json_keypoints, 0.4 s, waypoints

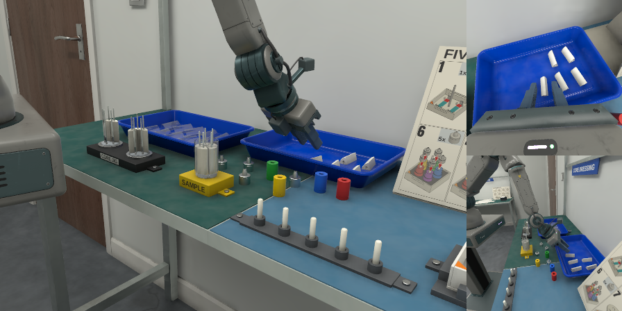R 676 -74 63, 69 5 -73, 6 -100 -1, 30. Base. Camera 71 -678 304, 53 79 -31, 83 -56 2
{"arm": {"points": [593.8, -79.9, 150.2, 674.7, -49.4, 63.4, 677.6, -99.3, 62.8]}, "base": [0.0, 0.0, 0.000]}

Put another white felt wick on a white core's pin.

{"arm": {"points": [593.4, -79.0, 117.5, 674.7, -47.0, 31.6, 678.2, -96.8, 30.8]}, "base": [-0.2, 0.0, 0.000]}
